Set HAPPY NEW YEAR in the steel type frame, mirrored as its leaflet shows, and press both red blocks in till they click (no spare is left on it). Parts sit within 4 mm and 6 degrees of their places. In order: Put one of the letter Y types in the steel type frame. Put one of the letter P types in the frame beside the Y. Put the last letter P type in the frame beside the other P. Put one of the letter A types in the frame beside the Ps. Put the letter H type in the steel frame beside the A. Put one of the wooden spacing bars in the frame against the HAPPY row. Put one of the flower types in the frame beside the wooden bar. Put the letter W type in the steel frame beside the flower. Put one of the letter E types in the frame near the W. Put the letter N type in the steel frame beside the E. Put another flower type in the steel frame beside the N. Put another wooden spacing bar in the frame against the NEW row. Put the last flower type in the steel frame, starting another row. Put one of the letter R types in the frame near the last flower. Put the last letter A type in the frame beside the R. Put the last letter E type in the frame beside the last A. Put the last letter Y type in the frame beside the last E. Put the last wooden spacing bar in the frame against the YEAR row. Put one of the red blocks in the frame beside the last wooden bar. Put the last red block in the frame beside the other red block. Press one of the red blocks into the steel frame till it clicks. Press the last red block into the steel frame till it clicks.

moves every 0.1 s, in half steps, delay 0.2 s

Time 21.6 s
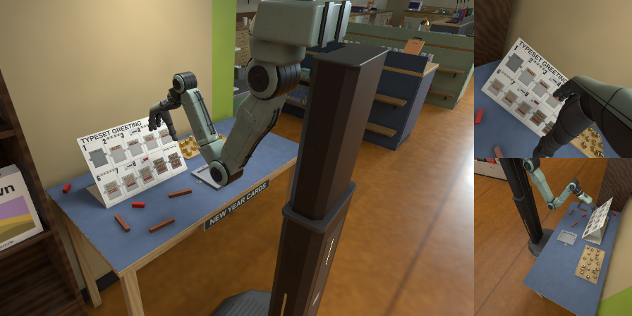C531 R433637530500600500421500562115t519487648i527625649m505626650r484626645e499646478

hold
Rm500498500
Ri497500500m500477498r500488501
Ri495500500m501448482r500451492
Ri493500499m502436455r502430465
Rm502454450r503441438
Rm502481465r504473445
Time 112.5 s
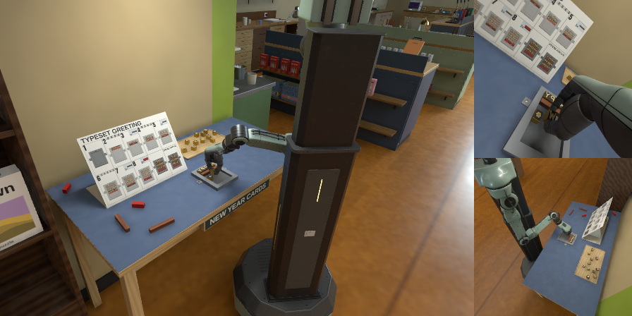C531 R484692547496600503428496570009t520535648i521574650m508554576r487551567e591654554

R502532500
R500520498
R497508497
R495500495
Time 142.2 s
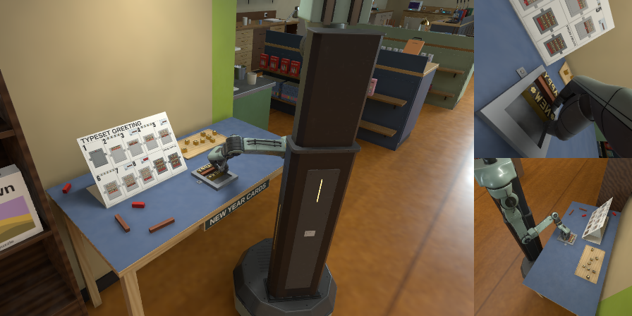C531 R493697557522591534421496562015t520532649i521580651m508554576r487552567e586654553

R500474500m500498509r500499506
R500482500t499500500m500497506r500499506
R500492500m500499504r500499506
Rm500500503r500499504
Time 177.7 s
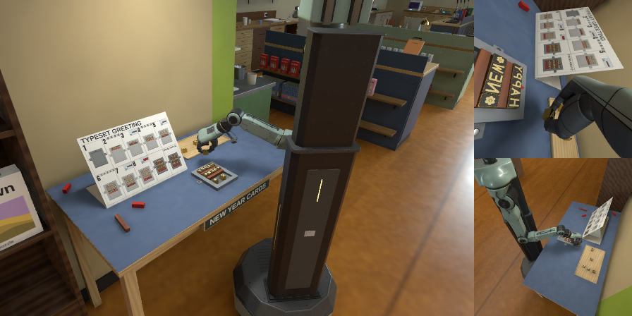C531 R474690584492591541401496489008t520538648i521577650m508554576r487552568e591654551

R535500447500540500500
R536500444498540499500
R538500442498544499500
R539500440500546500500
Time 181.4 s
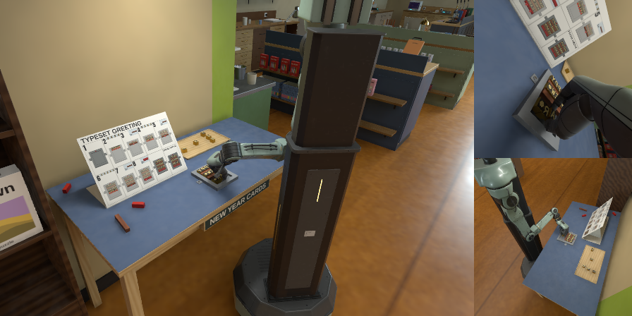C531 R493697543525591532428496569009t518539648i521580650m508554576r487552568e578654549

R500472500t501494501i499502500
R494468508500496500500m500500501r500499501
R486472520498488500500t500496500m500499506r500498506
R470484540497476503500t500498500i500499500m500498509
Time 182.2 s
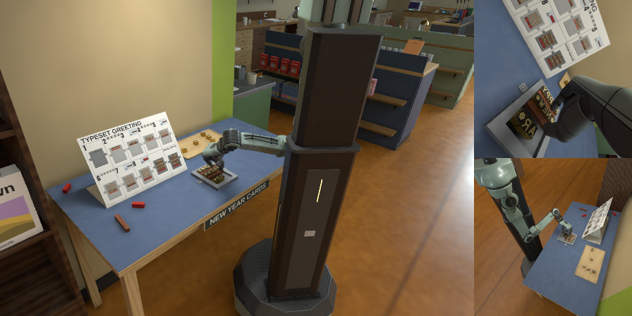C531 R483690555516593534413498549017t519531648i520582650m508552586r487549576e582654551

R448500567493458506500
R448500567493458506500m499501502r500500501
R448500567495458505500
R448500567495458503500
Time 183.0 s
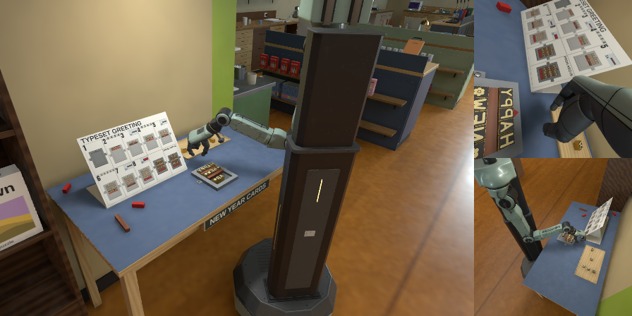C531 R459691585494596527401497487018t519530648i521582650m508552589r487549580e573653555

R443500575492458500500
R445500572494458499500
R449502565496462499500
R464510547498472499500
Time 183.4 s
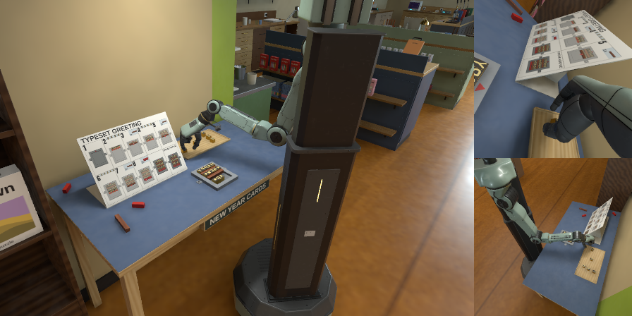C531 R446691600487597518410496456018t519530648i521582650m508552590r487549580e554648568

R480514527498484499500
R492510510
hold
R502500500500500502500
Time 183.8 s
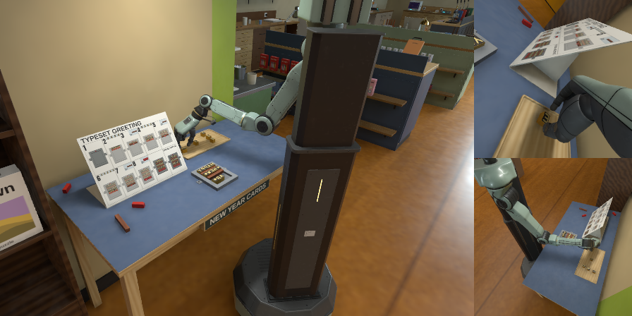C531 R440693607485598514418496444018t519530648i521582650m508552590r487549580e544643576

hold
R500500500500500500500
R500504498
R500514498
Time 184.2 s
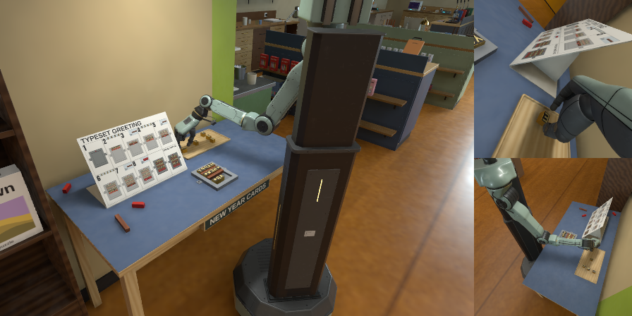C531 R440694607485598514418495443018t519530648i521582650m508552590r487549580e545643576

R500522498
R500522498
R500516500
hold
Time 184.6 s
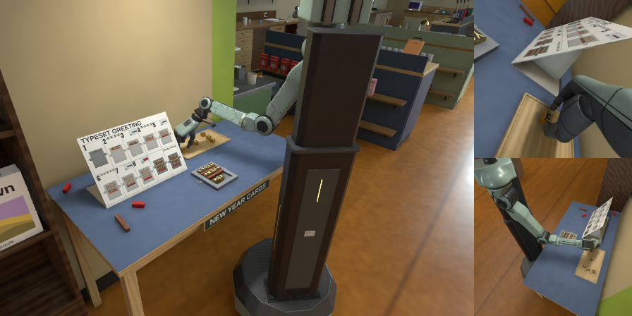C531 R440697607485598514418496443018t519530648i521582650m508552590r487549580e545643576

hold
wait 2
R502500500t501502500i500498500
R502500501t501505500i500496500
Ri500495500
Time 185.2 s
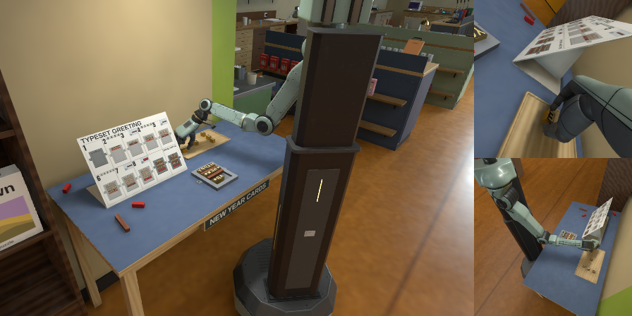C531 R440698607485598514418496444017t519530648i521581650m508552590r487549580e545643576

Rt500504500i500495500
Rt499504500i500495500
Rt500499500i500499500
Rt501504499i501495499m500500499r500500499
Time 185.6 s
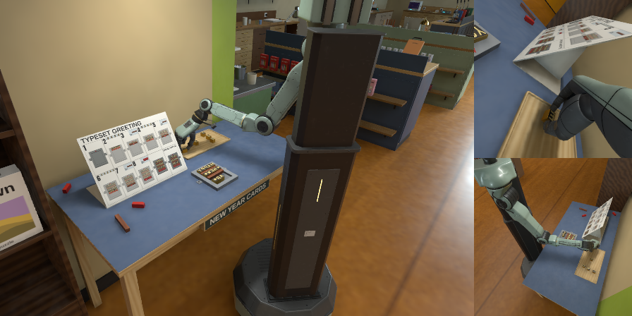C531 R440698607485598514418496444010t520535649i521577650m508552590r487549580e545643576

Rt501510497i501490497m500500496r500500496
Rt501514496i502487496
R500496500m500500496r500500496
R500482500t501514497i502487496m500500496r500500497
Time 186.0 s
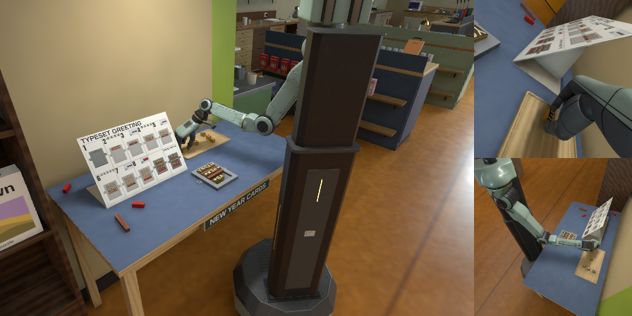C531 R440699607485598514418496444009t520536648i521575650m508552587r487549576e545643576

R501468498m500500496r500500497
R505458495502502500500m500500496r500500497
R510458490502506500500m500500496r500501497
R524472472500518500500
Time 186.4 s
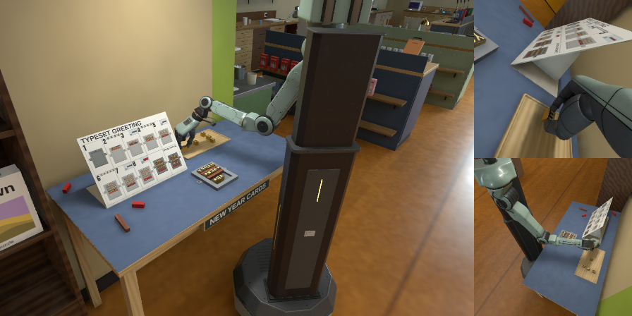C531 R441692607485598515417496444008t520536649i521575650m508552582r487549573e546644575

R544492451500532498500m500500497r500501497
R559500435500542498500m500501497
R566500429500546500500
R566500429500546500500m500501498r499501498
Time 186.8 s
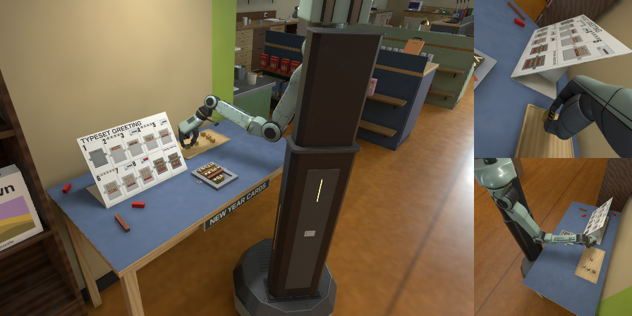C531 R450689597490598518407497464009t520536649i521575650m508553578r487550569e558650565

R562500430500544500500
R560500433500544500500
R559500435500544500500
R559500435500542500500
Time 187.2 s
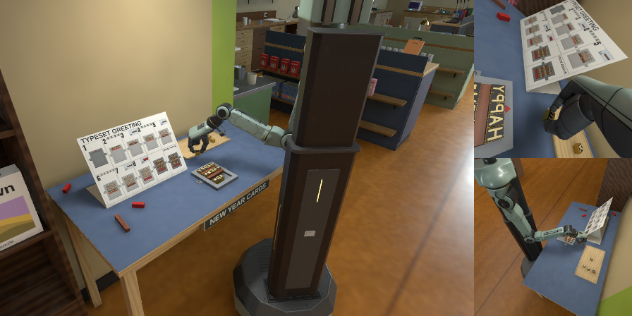C531 R464689582496598521400496498009t520536649i521575650m508554576r486551567e578654554

R559500435500542498500
R559500437500542498500
R557502437500544498500
R559502435500544498500
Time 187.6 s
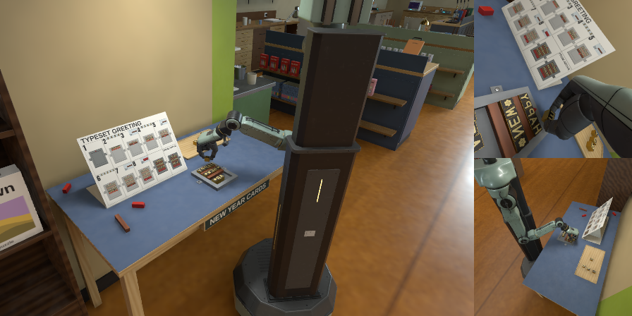C531 R478689567502598521405495531009t520536649i521575650m508554576r486551567e590654552

R561500435500544498500
R559500435500544498500
R549508446499536496500
R533516464499524496500
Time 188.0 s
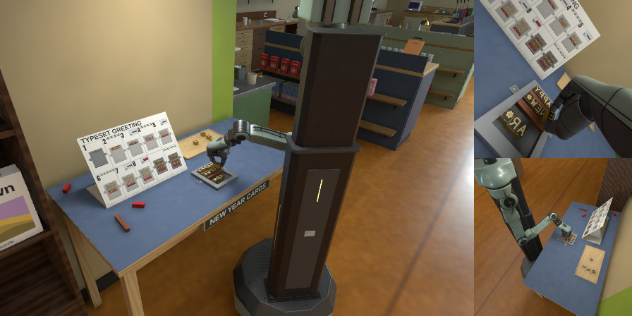C531 R492688553508598520421494561009t520536649i521575650m508554576r486551567e592654555

R518516479499514496500
hold
hold
R500502500
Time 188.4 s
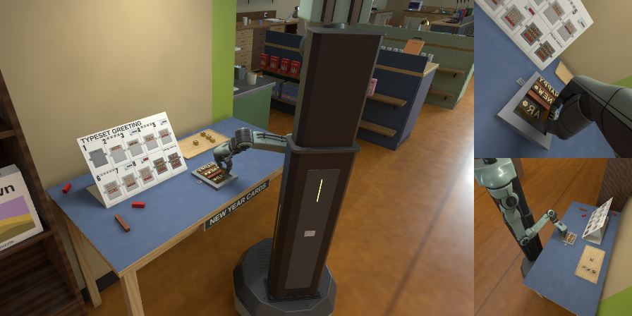C531 R497691548511598519429495570009t520536649i521575650m508554576r486551567e591654555

R502510500498500499500
R502518500
R502524501
R502526500
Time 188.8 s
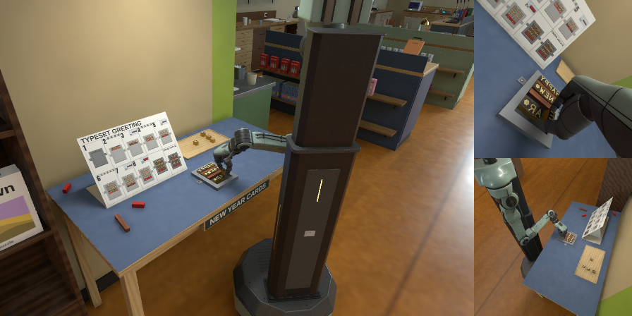C531 R497693548512598518429496570009t520536649i521575650m508554576r486551567e591654555

R500518498
R497506497
R497504497t503513496r500501500
R497502497
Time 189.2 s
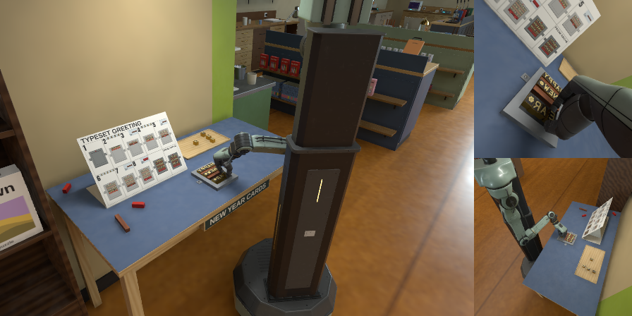C531 R497697548512598518429496570009t518536648i521575650m508554576r486551567e591654556

hold
hold
hold
R500504500t503507499i501494499
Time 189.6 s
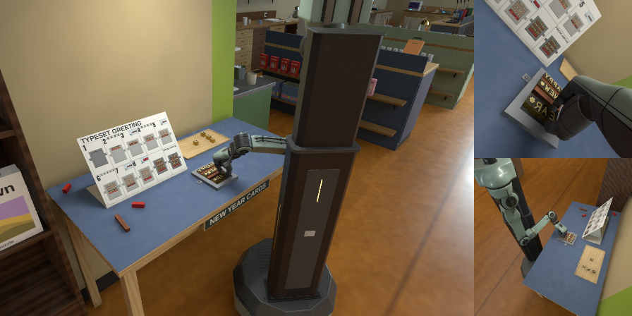C531 R496697547512598517429496570009t518536648i521575650m508554576r486552567e591654555

Rt499500500i500499500
Rt500499500i500501500
R500504500500500500500
Rt501498500i500500499
R502502500
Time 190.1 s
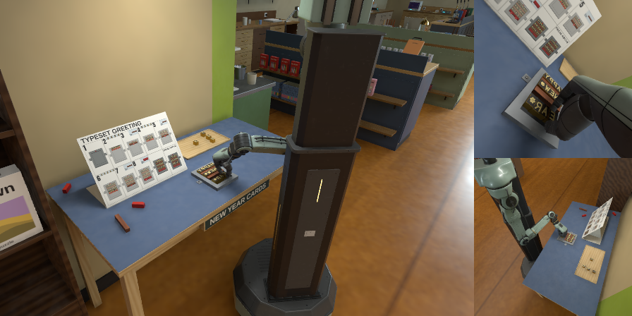C531 R496697547512598517429497570011t517536648i521578650m508554576r486552567e591654555

R502488500t501494500i500503499
R500472502t501493501
R494468512t500497500i499503500m500500502r500499502
R490474527t501500501m500499507r500498506
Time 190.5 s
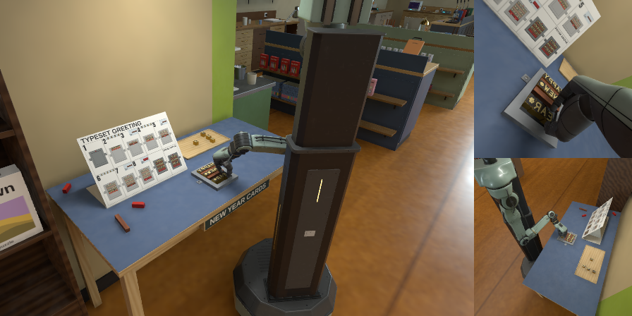C531 R496694547512598517429496570017t518531648i521580649m508554576r486552567e591654555

R484486553t501501500m500498509
R477496577m500497506r501499507
R471500595500498500500t501500500m500498505r501499506
R468500602m500500503r500499506
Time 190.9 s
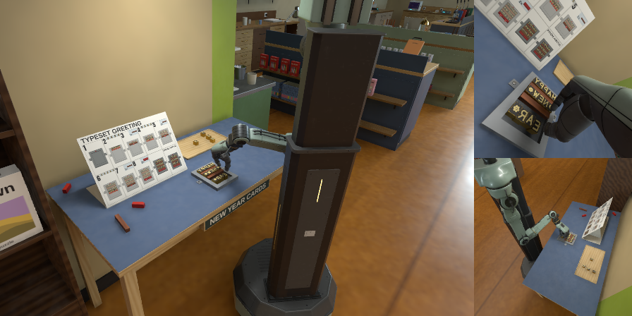C531 R493691558513598517429497570016t519531648i520582650m508551584r486550574e591654554

R467500604
R465502607502498501500m500501502
R464502611m500501502
R462500620
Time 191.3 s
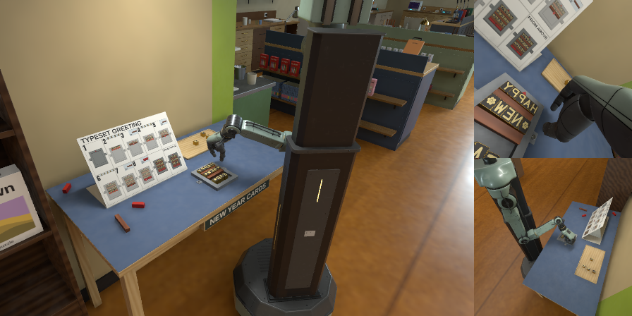C531 R485691581513598516427498569016t519531649i520582650m508551587r486549580e587654552

R461500624m500501502
R459500626502498501500
R459500624
R461500624
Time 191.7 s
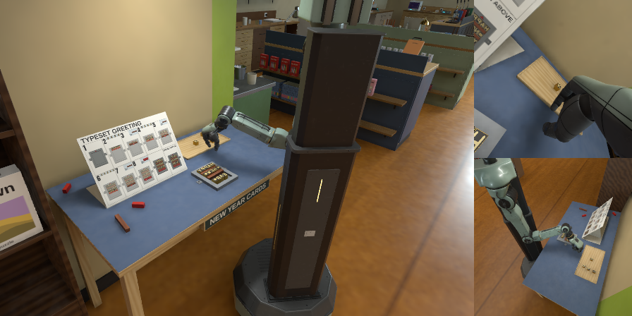C531 R477691608513598516427498568017t519531649i520582650m508552589r486549580e574654555

R461500626503498503500
R459500626
R462500620502498501500
R465500605
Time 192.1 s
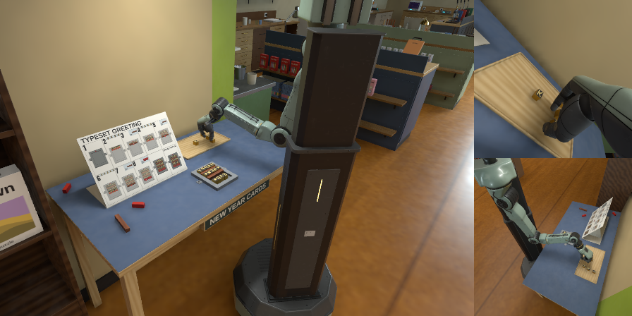C531 R468691636512598517426498567017t519531649i520582650m508552589r486549580e560650567

R472504584
R481512558
R489516531
R496510511
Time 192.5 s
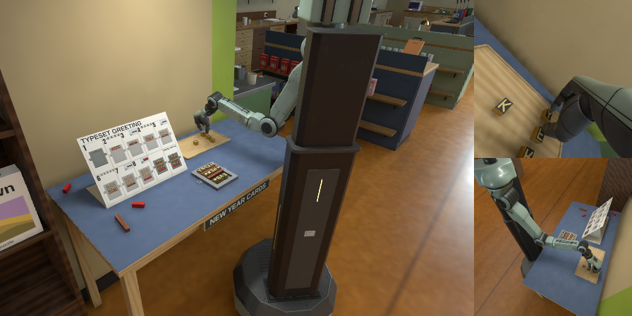C531 R462693655512598517426498567017t519531649i520582650m508552589r486549580e550645578

hold
R500500498
hold
R498500500t500501500
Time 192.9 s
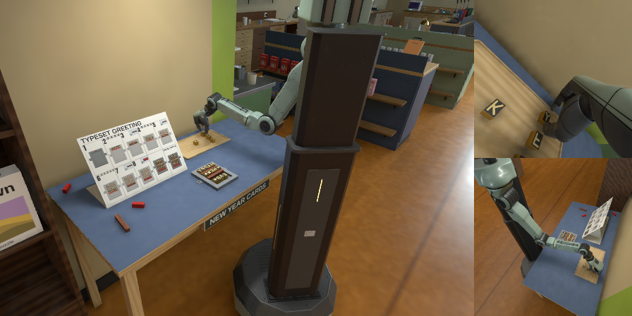C531 R461694657511598518426497567017t519531649i520582650m508552589r486549580e549644578

R497500503t500504500i500498500m500500499
R495504505502500501500t500501500i500501500m500501500
R497514503t500501500i500499500
R500520500500500500500t500498500
R500520500t500499500
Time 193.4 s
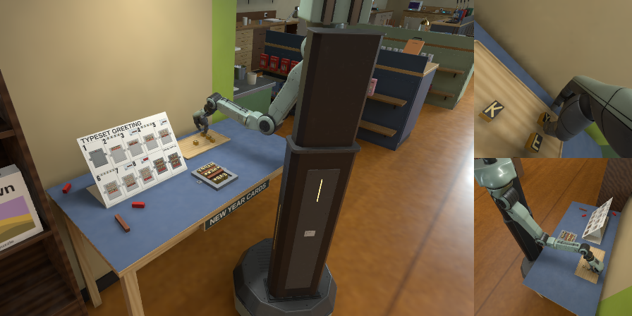C531 R461695657511598518426496567015t519533649i520582650m508552589r486549580e549644579

R500516500
hold
hold
R500500500
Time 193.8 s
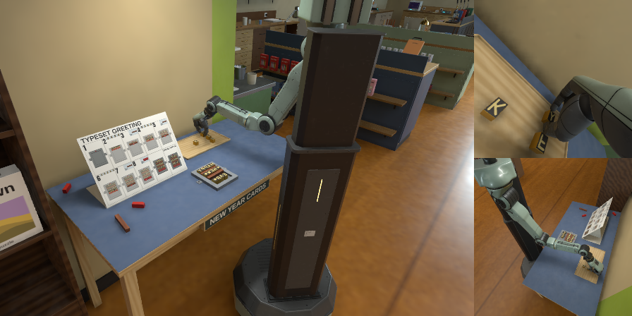C531 R460699657511598518426496567016t519532649i520581650m508553589r486549580e549644579

hold
Rt500503500i500499500
R502500500t500505500i500497500
Rt501500500i500496500
Rt500498500
Ri500496500
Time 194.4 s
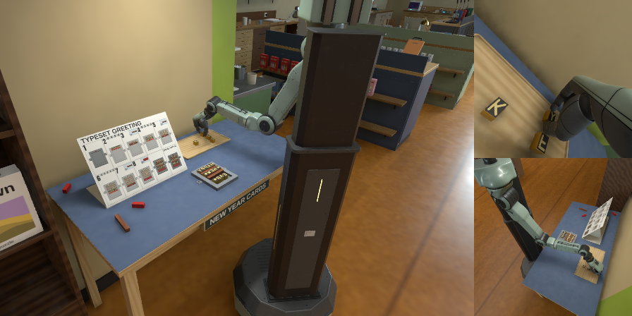C531 R461699657511598518426496567012t519535649i520579650m508553589r486549580e549644578

hold
Ri501496500
Ri501496500
R502494500t500505499i500497499
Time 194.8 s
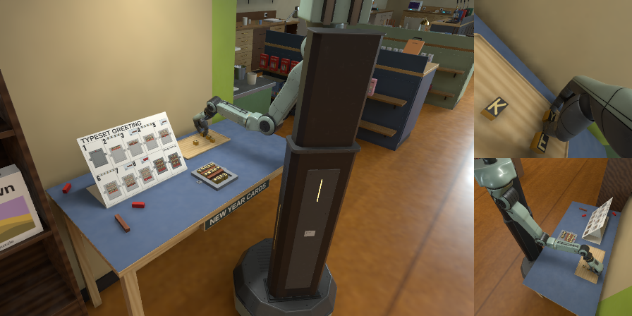C531 R461699657511598518426496567013t520532649i521575650m508553589r486549580e549644578

R502478500t501511498i501492498m500499496r500500497
R501464498t501516496i501488496
R502456491t501514497i502488496m500500496r500500496
R507460478t501514497i502486496m500500496r500500497
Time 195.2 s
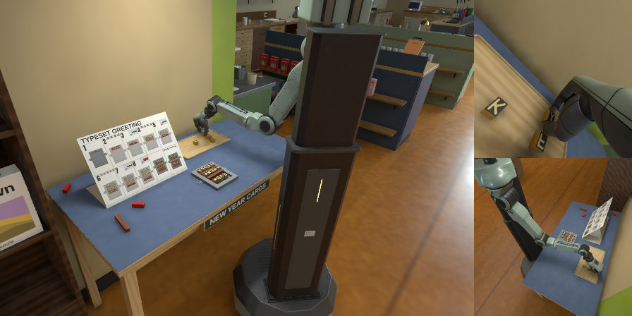C531 R461696657511598518426496567010t520534648i521574650m508553587r486549578e549644578

R516478455m500500496r500500497
R527494430i502487496m500500496r500501497
R537500403m500500496r500501497
R543500385500502500500
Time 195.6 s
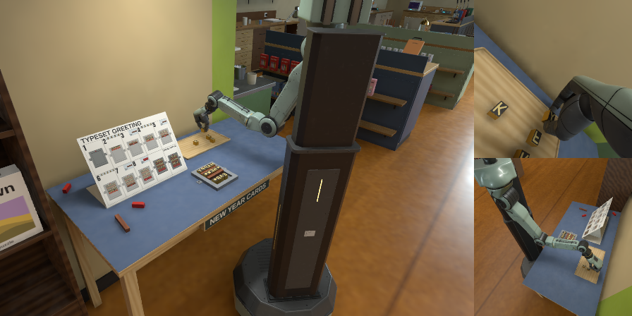C531 R464689650511598518426496567009t519534649i521573650m508553582r486549574e554648572

R545500377m500500496r500501497
R545500377498502499500
R547500376m500501497r500501497
R547502376
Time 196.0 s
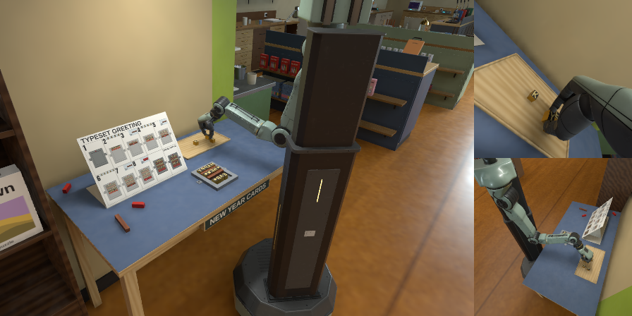C531 R473689624510598519426495567010t519534649i521573650m509553578r486550570e570653558

R545502377500502498500
R546500379
R543500385
R540502390
